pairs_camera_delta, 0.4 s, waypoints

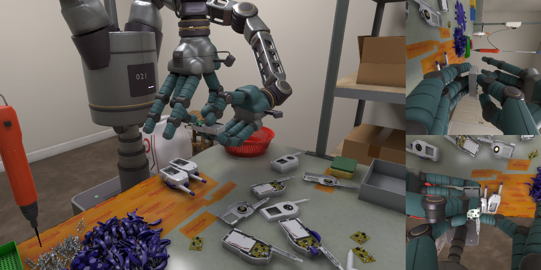R -11 -47 785, 5 93 37, -62 32 -72, 32, tips 0 -32 208, 37 164 207, 0 28 211, -37 164 207. L 29 -24 776, -72 39 -57, -12 -89 -45, 3, tips 0 22 231, 37 -18 234, 0 -9 234, -37 -18 234. Camera 415, -2 -94 -35

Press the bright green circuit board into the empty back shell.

R: position x=+1 y=+0 z=-1 rotation rx=-1.8 ry=+1.5 rz=-1.1 grip=-16 thumb thumb_x=+0 thumb_y=+8 thumb_z=+0 index index_x=+0 index_y=+0 index_z=+0 middle middle_x=+0 middle_y=-9 middle_z=+0 ring ring_x=+0 ring_y=+0 ring_z=+0 | L: position x=+0 y=+0 z=+0 rotation rx=+0.0 ry=+0.0 rz=-0.1 grip=-3 thumb thumb_x=+0 thumb_y=-22 thumb_z=-9 index index_x=+0 index_y=+20 index_z=-9 middle middle_x=+0 middle_y=+1 middle_z=+0 ring ring_x=+0 ring_y=+20 ring_z=-10
